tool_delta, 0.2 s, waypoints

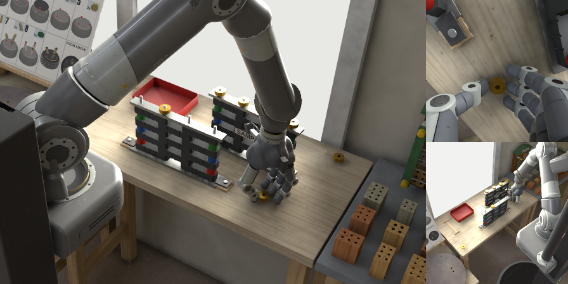R 191 1110 1167, 0 100 0, 88 1 47, 27, tips 0 -25 176, 30 23 178, 0 25 178, -30 22 178. Base. Camera 1975, 4 63 77, 100 -6 0

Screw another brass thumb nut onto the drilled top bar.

R500500504499500499483t500504499i500498499m500497500r500498499 B500500500
